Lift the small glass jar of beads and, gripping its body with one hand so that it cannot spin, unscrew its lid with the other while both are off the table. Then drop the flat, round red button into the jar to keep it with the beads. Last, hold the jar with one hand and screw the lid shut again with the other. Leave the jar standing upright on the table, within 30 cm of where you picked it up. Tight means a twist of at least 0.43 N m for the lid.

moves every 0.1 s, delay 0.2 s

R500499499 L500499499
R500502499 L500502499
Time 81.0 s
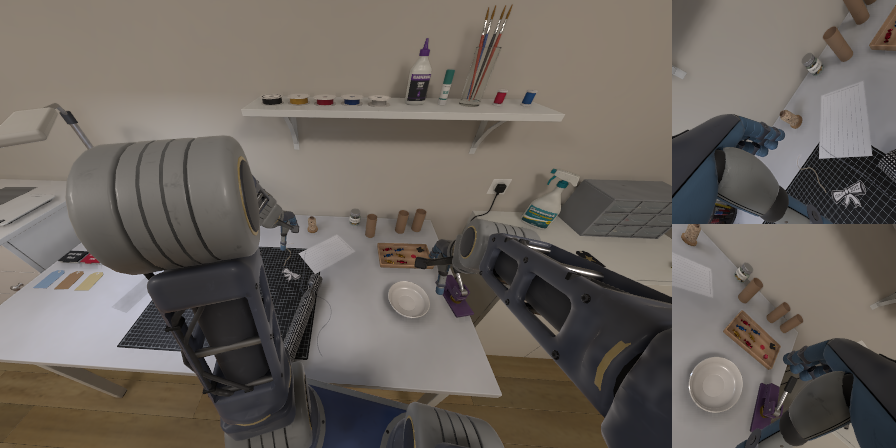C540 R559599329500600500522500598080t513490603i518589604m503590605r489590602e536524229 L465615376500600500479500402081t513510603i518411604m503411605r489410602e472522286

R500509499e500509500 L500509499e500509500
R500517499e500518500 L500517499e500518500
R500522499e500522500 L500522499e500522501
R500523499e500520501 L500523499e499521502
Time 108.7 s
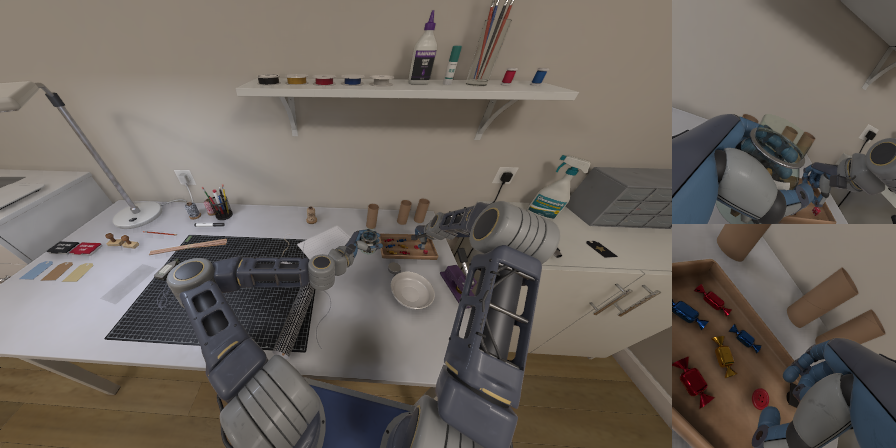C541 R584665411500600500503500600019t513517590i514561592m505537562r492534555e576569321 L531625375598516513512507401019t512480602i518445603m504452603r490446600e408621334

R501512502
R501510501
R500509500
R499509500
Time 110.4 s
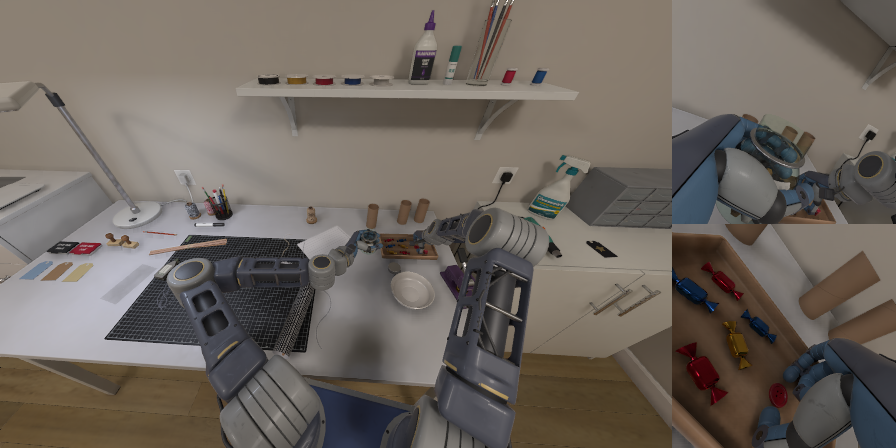C541 R585673412500600500502500600019t513517591i514561592m505537562r492534555e577575324 L531625375598516513512507401019t512480602i517445603m504452603r490446600e408621334

Ri500495500
Rt500501500i500495500
Rt500498500i501495500
Rt500496500i501495500
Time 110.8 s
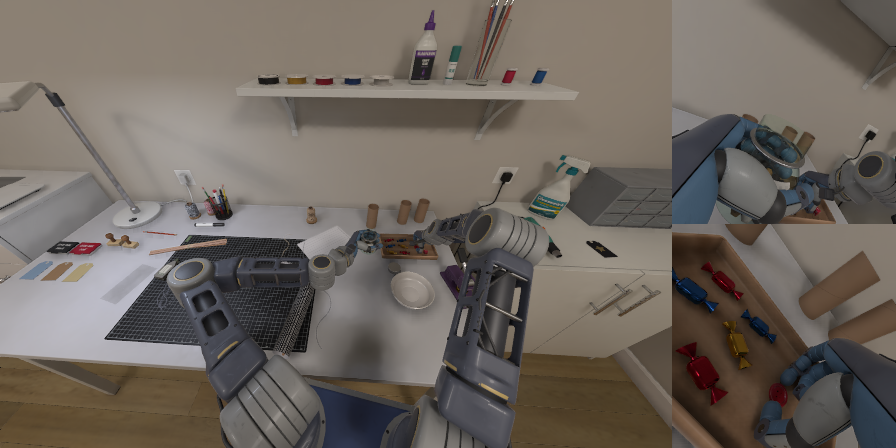C541 R585673412500600500502500600011t514522591i515555592m505537562r492534555e577575324 L531625375598516513512507401019t512480602i517445603m504452603r490446600e408621334

Rt500501499i500499499
Rt500504499i500498498m500500498r500500498
Ri500500499m500500497
Ri500497499r500500497
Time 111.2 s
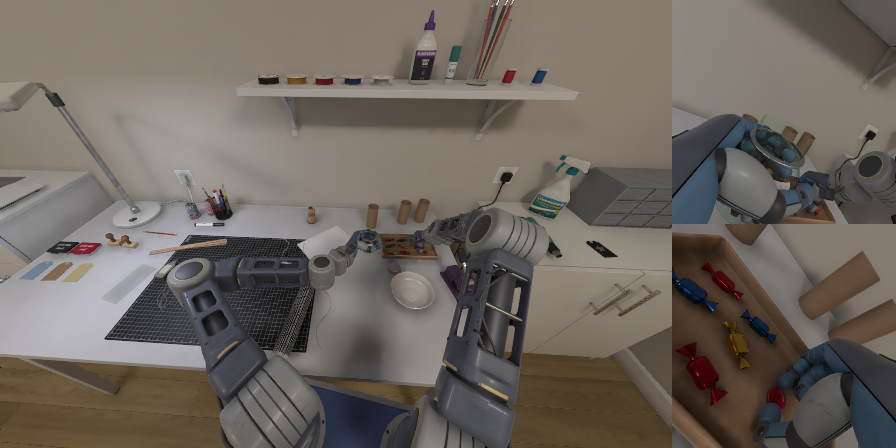C541 R585673412500600500502500600010t514521590i515551592m505537562r492534555e577575324 L531625375598516513512507401019t512480602i517445603m504452603r490446600e408621334

Rm500500497
Rt500501499r500501498
Ri501497499
hold
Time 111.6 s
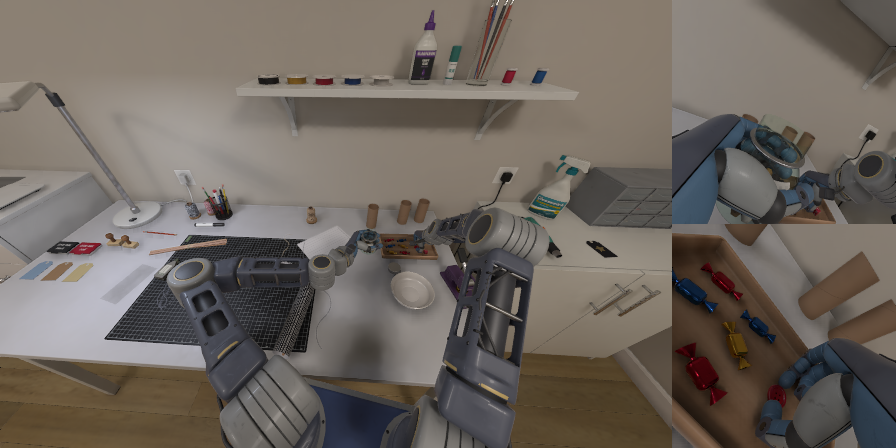C541 R585673412500600500502500600009t514523591i515552592m505537558r492534552e577575324 L531625375598516513512507401019t512480602i517445603m504452603r490446600e408621334

R500497499
R500494499
R500490500
R500487500
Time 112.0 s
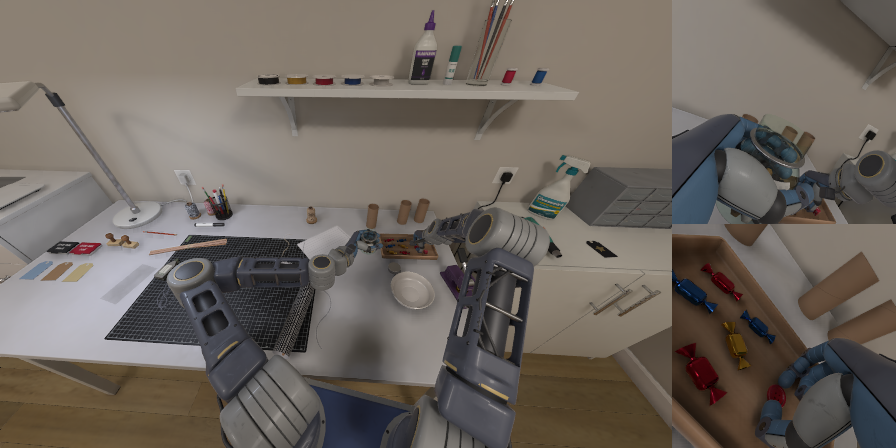C541 R585672412500600500502500600009t514523591i515552592m505537558r492535551e577574323 L531625375598516513512507401019t512480602i517445603m504452603r490446600e408621334

R499481499
R497474497m500500499r500500499
R492468494500497500500t500502499i500496499
R485465490500491500500
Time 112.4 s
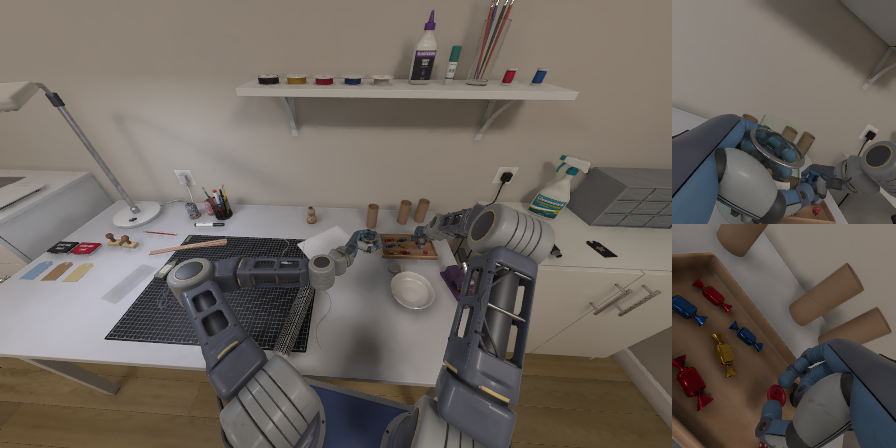C541 R584664412500600500502500600009t514523591i515552592m505537558r492535551e575569321 L531625375598516513512507401019t512480602i517445603m504452603r490446600e408621334

R479462485500487500500
R473460482500485500500i501496498
R470459480500483500500m500500499
R469459479500483500500
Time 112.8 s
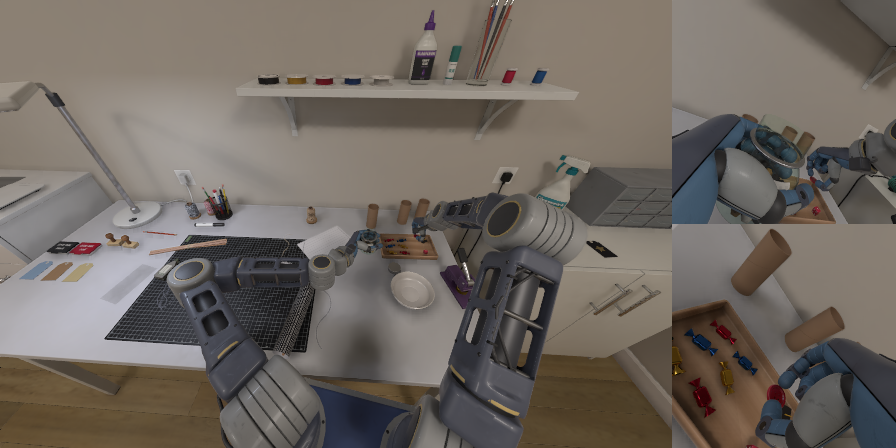C541 R575648406500600500485500599009t515523591i515553592m505537557r492535550e576558312 L531625375598516513512507401019t512480602i517445603m504452603r490446600e408621334

R469458479500483500500r500500499
R469458480499483501500m500500499
R469459480499483501500t499503498i500495497
R469460479500483500500m500500499r500501499
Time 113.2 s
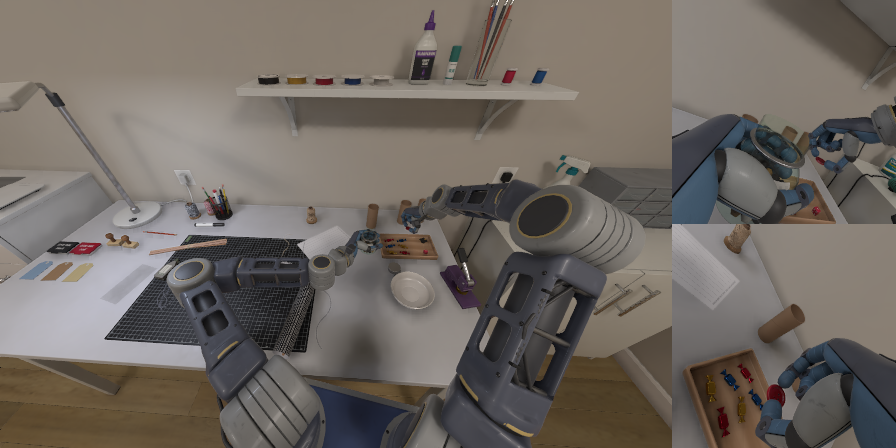C541 R561630398500600500460500592009t515523591i515552592m505537556r492535550e576549301 L531625375598516513512507401019t512480602i517445603m504452603r490446600e408621334

R468463479500483500500i501495498
R467469478500483500500
R467477478500485501500
R467484478500487501500
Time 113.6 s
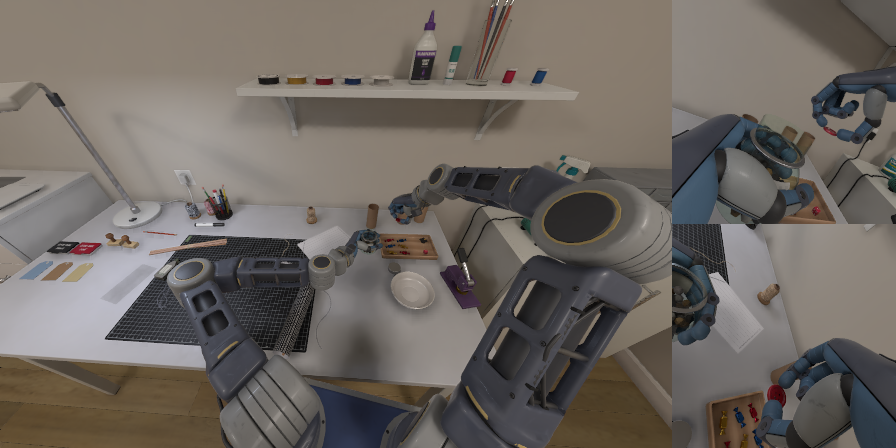C541 R547615389501600500437500578009t514523591i515553592m505537555r492536549e574543294 L531625375598516513512507401019t512480602i517445603m504452603r490446600e408621334

R467491478499487500500
R467496479500488500500
R471500481500489500500
R477503484500491500500
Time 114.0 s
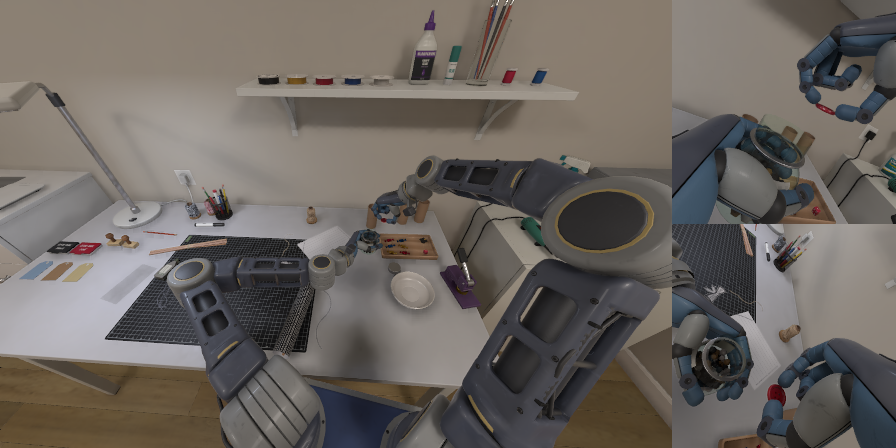C541 R532610380500600500423500564009t514523591i515553592m505537555r492536549e571539290 L531625375598516513512507401019t512480602i517445603m504452603r490446600e408621334

R484507489500494501500
R492510494
R497509497500499500500
R499504498
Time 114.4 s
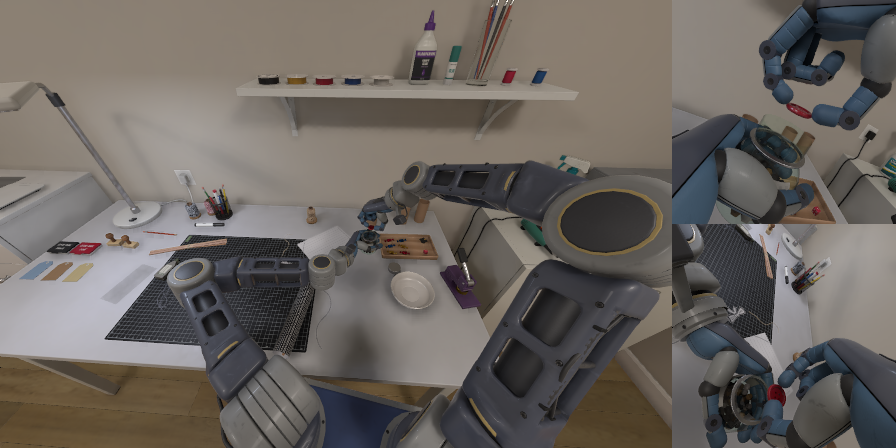C541 R525613375500600500418500557009t514523591i515553592m505537555r492536549e571540290 L531625375598516513512507401019t512480602i517445603m504452603r490446600e408621334

Rt500501499i500497499
Rt499500500i500499500
Rt500498500i500502500
Rt500495500i500505500
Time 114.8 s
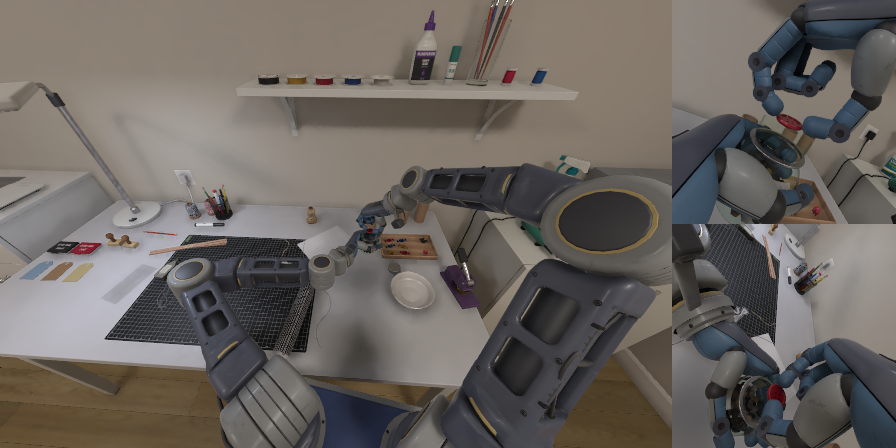C541 R524615375500600500417500556009t514523591i515553593m505537555r492536549e571540291 L531625375598516513512507401019t512480602i517445603m504452603r490446600e408621334

Rt500492501i499510500m500500502r500499502
Rt500495500i499508499m500500504r500499504
Ri499504499m500500505r500499504
Rm500500505r500499504
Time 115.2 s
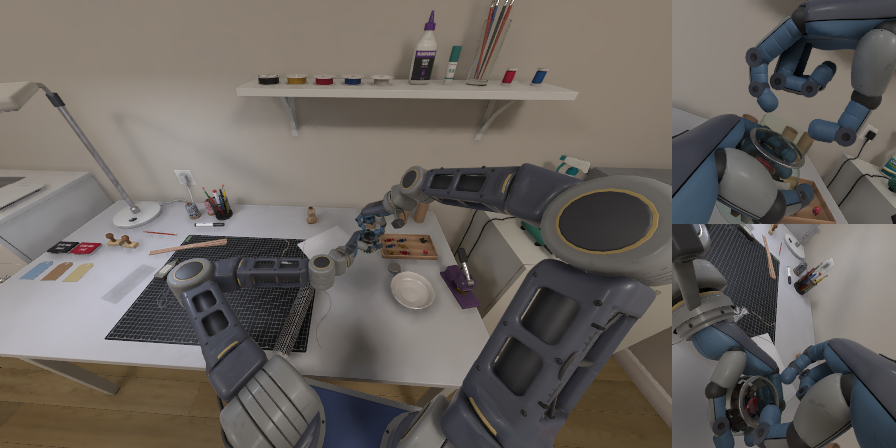C541 R524615375500600500417500556019t513517591i514561592m505537557r492535551e571540291 L531625375598516513512507401019t512480602i517445603m504452603r490446600e408621334

R502495499r500499503
R504487500m500500502
R505482501
R505482501
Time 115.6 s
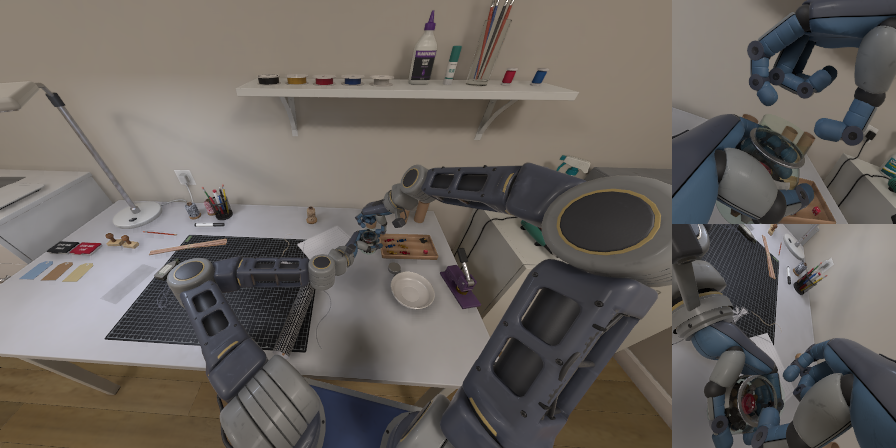C541 R525612375500600500417500556020t513517591i514562592m505537562r492534555e571539290 L531625375598516513512507401019t512480602i517445603m504452603r490446600e408621334

R504487501 Lt503465487i500510498m501518491
hold
hold
hold
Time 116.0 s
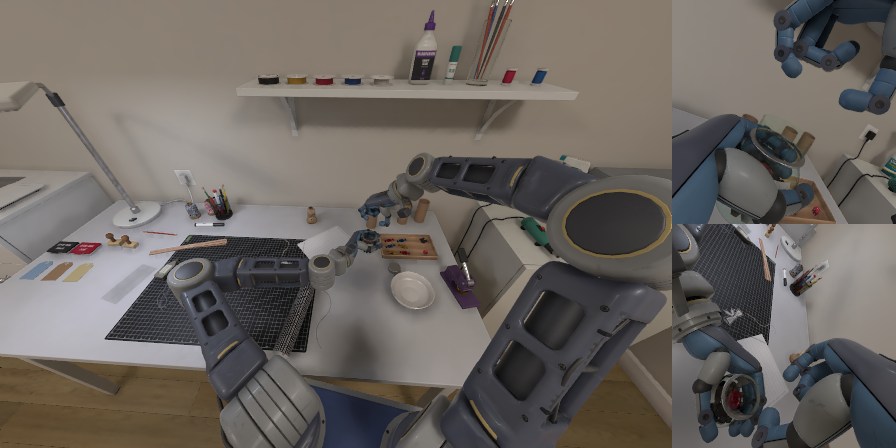C541 R527607376500600500417500556020t513517591i514562592m505537562r492534555e570538288 L531625375598516513512507401019t513480602i517445604m503452604r490446600e408621334

hold
Rt500499502i500502503m500500502
Rt501494508i500509510m499502515
Rt500484513i503519513m499515533
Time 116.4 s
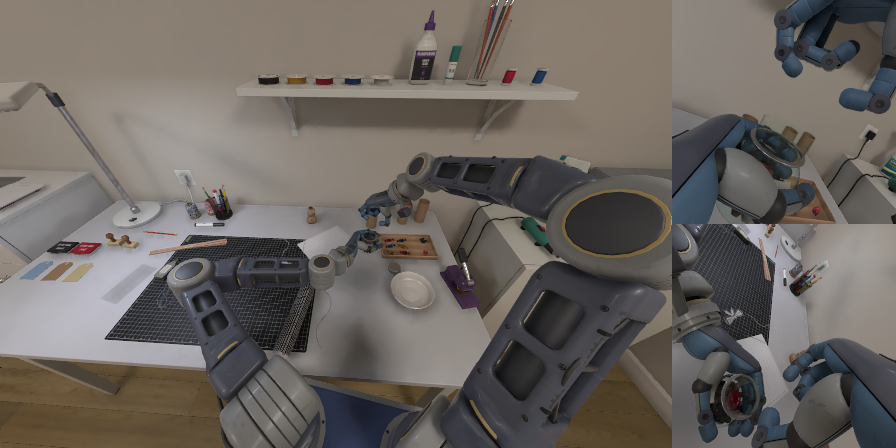C541 R527607376500600500417500556020t513516591i514562592m505537562r492534555e570539288 L531625375598516513512507401019t513480602i518445604m503452604r490447600e408621334

Rt501477510i503523508m500543539
Rt499480504i505516502m501546527
Rt499488500i504507500m501537510
Ri503502500m501519501
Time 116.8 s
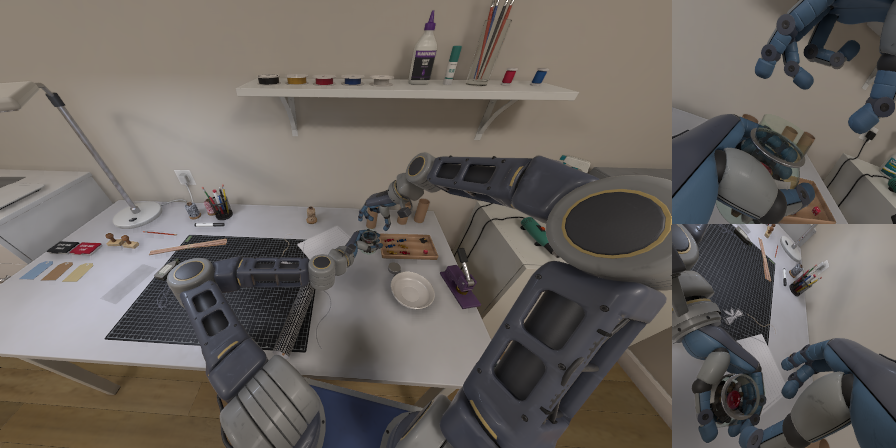C541 R527607376500600500417500556071t514495604i517587604m505571605r492534555e570539288 L531625375598516513512507401019t513480602i518445604m503452604r490447600e408621334

hold
hold
hold
hold
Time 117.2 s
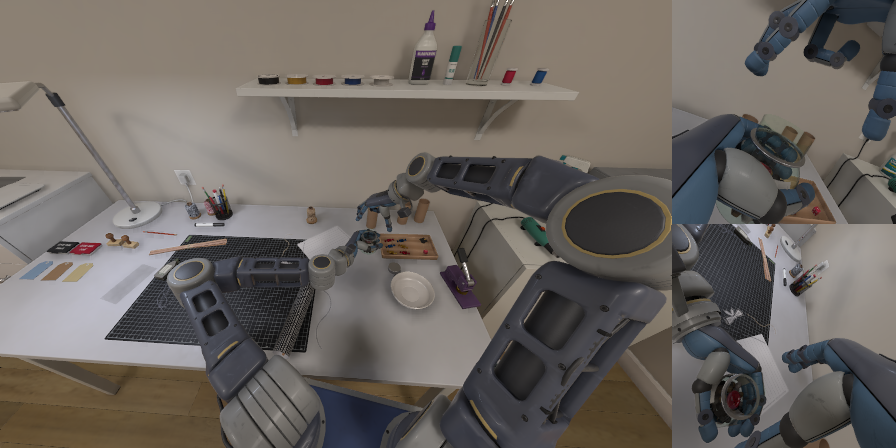C541 R527607376500600500417500556080t513490603i520589604m506589606r492534555e570539288 L531625375598516513512507401019t513480602i518445604m503452604r490447600e408621334

hold
hold
hold
Lt501465487i500511497m501518490
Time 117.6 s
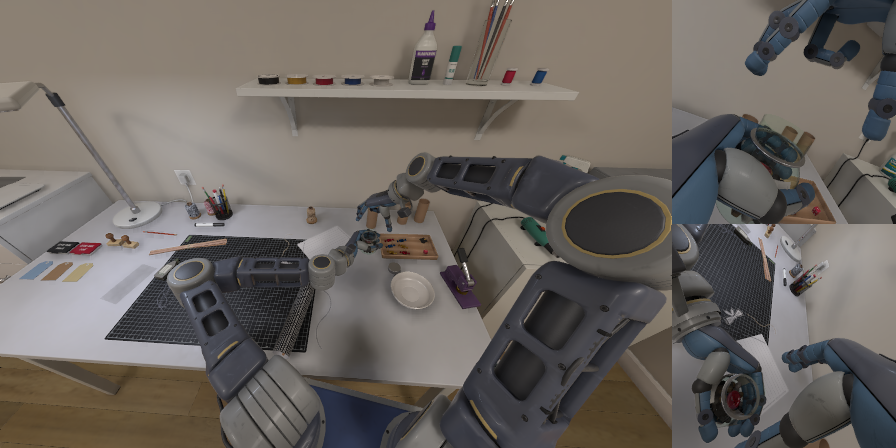C541 R527607376500600500417500556080t513490603i520589604m506590606r492534555e570539288 L531625375598516513512507401019t513480602i518445604m503452604r490447600e408621334

hold
R505499500t500509501i500490501m500489499
R514500503500498500500i500489501m500488499
R526503508500495500500t500508501i500495500
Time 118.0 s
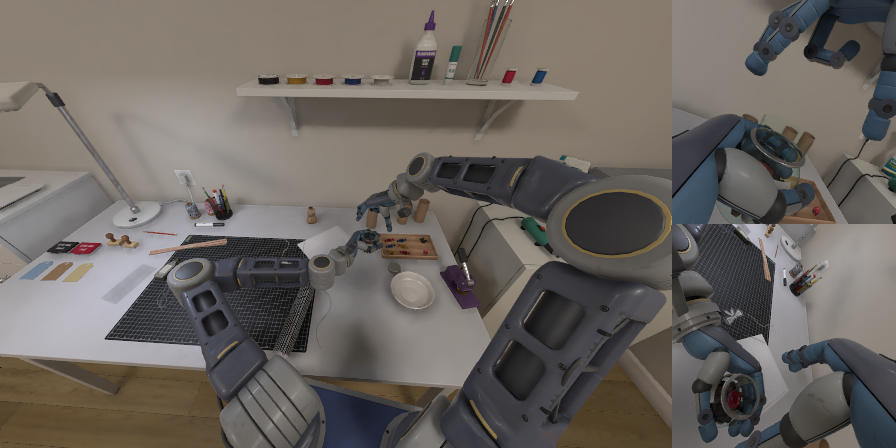C541 R527607376500600500417500556080t513492604i520586605m506587606r492534555e571539288 L531625375598516513512507401019t513480602i518445603m504452603r490446600e408621334

R537507512500492500500t500505500i500497499
R543514513500490500500t500505500i500499500m500498500
R542524512500489500500t500502500i500498500m500500501
R535534511500489500500
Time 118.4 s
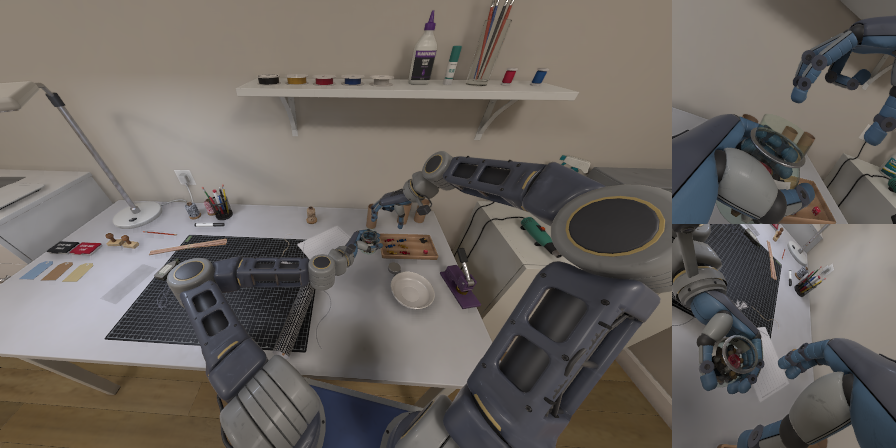C541 R542611381500600500412500547064t513501604i520578605m506578605r492534555e580547293 L531625375598516513512507401019t513480602i518445603m504452603r490446600e408621334

R525543508500489500500
R514548504500489499500
R506551501500490499500
R502552500500491500500
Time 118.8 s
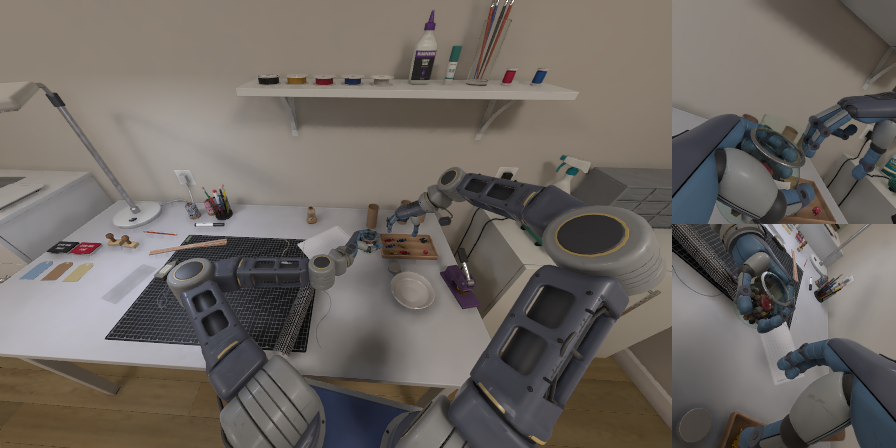C541 R554629384500600500405500531064t513501604i520578605m506578606r492534555e590561302 L531625375598516513512507401019t513480602i518445603m504452603r490446600e408621334

R500552499500491500500
R499547499501492500500
R500540499501494500500
R500532499500497500500
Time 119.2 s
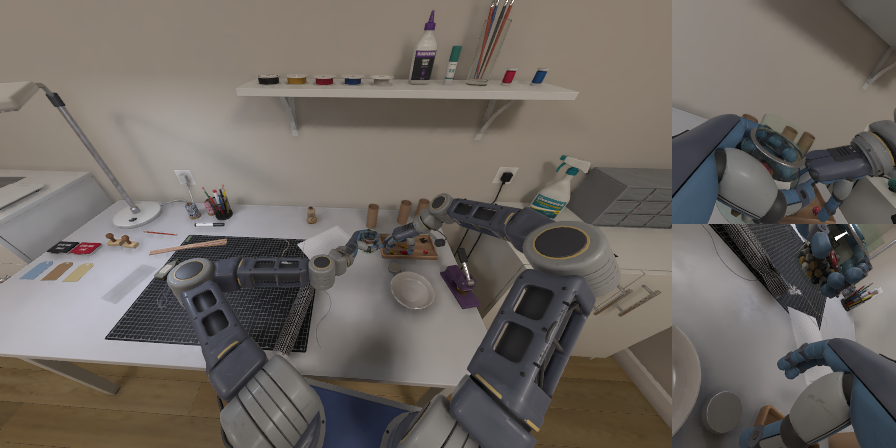C541 R555652385500600500402500518064t513501605i520578605m506578606r492534555e595574310 L531625375598516513512507401019t513480602i518445603m504452603r490446600e408621334

R500525499
R500516499
hold
R500500499
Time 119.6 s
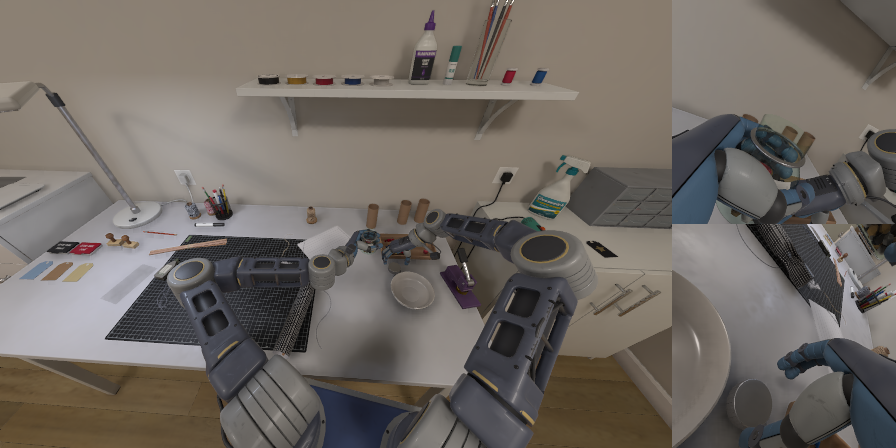C541 R555664385500600500401500515064t513501605i520578605m506578606r492534555e596581313 L531625375598516513512507401019t513480602i518445603m504452603r490446600e408621334

hold
hold
hold
hold
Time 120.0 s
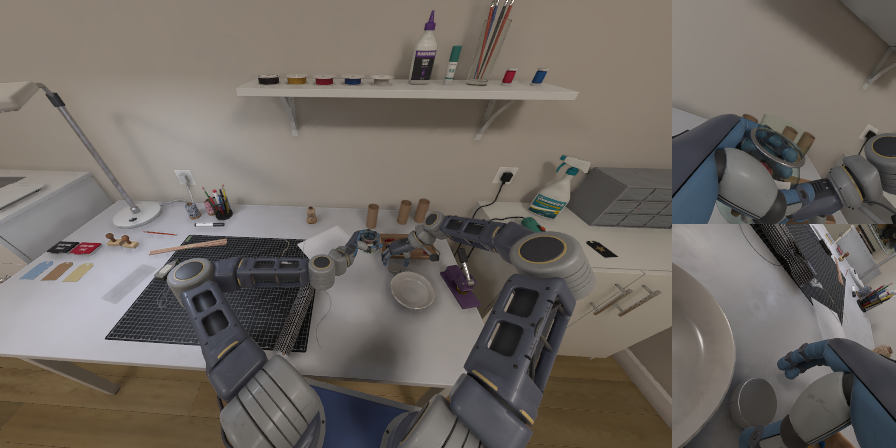C541 R555664384500600500401500515064t513501605i520578605m506578606r492534555e596581313 L531625375598516513512507401019t513480602i518445603m504452603r490446600e408621334

hold
hold
hold
hold
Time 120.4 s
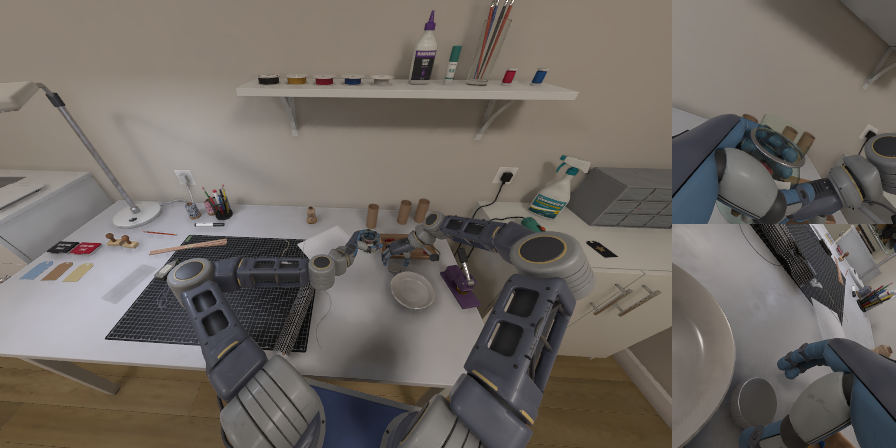C541 R555664384500600500401500515064t513501605i520578605m506578606r492534555e596581313 L531625375598516513512507401019t513480602i518445603m504452603r490446600e408621334

hold
hold
R500506500t500502500i500499500
R500513500t500507500i500496500m500497499r500500499
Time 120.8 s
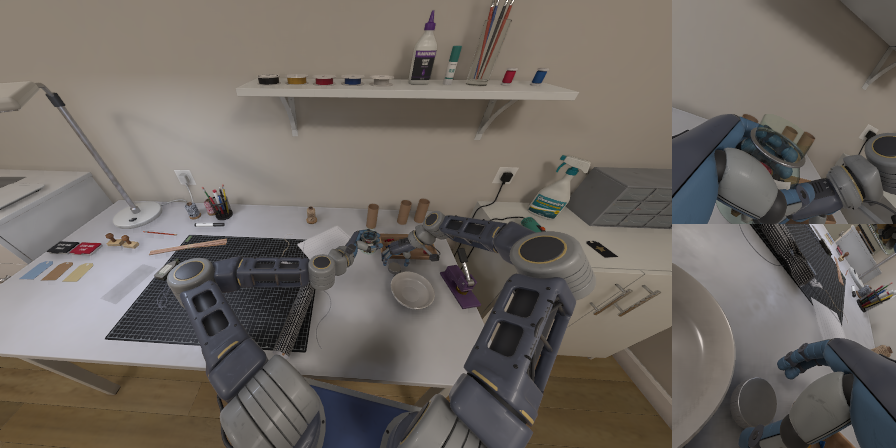C541 R555664384500600500401500515064t513501605i520578605m506578606r492534555e596581313 L531625375598516513512507401019t513480602i518445603m504452603r490446600e408621334

R500514500t500504500i500495500m500496500r500500501
R499511499m500495500
R499506499t500504500i500497500m500498500r500500501
Rt499500500i500499500
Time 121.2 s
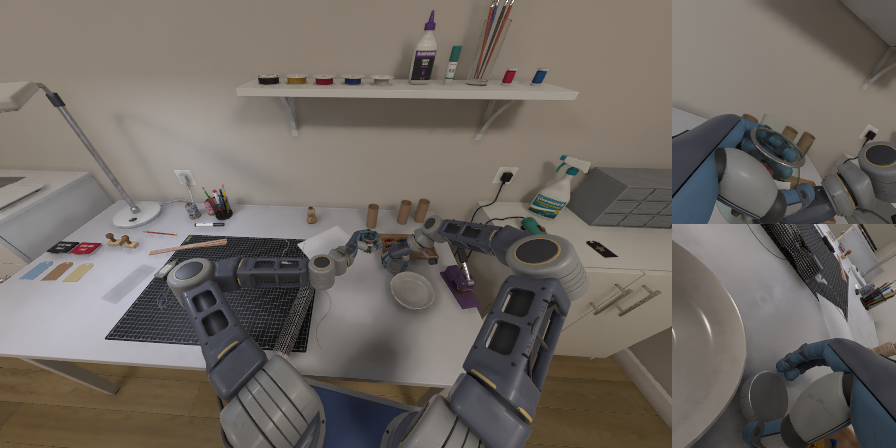C541 R555670385500600500401500515055t513506605i520573605m506574605r492534555e596585314 L531625375598516513512507401019t513480602i518445603m504452603r490446600e408621334

Rm500499500
Rt500504500i500495500m500495500
hold
Ri500495500m500495500
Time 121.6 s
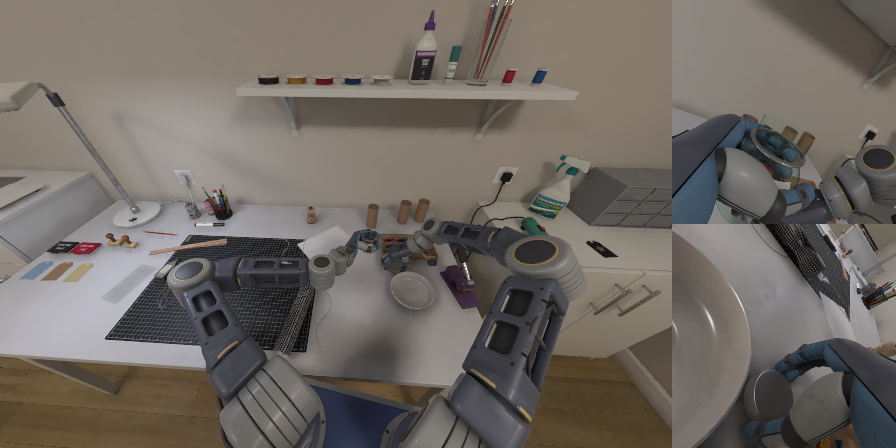C541 R555671385500600500401500515051t512507605i520571605m506572605r492534556e596585314 L531625375598516513512507401019t513480602i518445603m504452603r490446600e408621334

Rt500504500i500495500m500495500
Rt500499500i500499500m500495500
Ri500501500m500495500
Rt500501500i500499500m500499500
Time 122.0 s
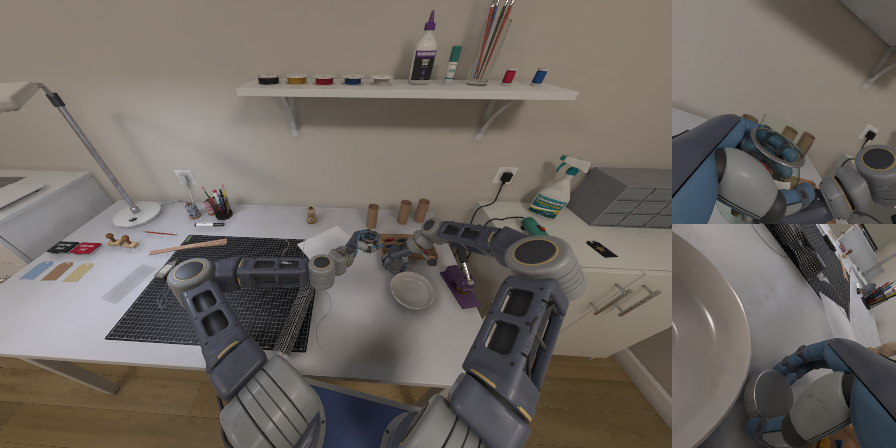C541 R555671385500600500401500515043t513510605i520567605m505566605r492534556e596585314 L531625375598516513512507401019t513480602i518445603m504452603r490446600e408621334

Rt500509499i500496499m500498499r500500499 Lt500465487i499509498r500509496
Rt501515498i500493499m500496498r500500497
Rt501516498i499493499m500494498
R500498499
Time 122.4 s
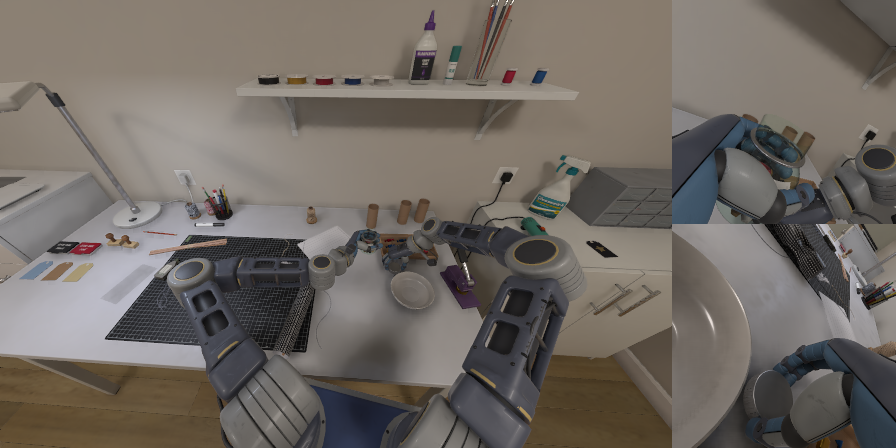C541 R555671385500600500401500515041t513511604i520566605m505565605r492534555e596585314 L531625375598516513512507401019t512480602i517445603m504452603r489447600e408621334

R500490499t501515498i499492499m500493499r500500498
R500481499500498500500r500500498
R499473499500493500500r500500498
R498468499500489500500
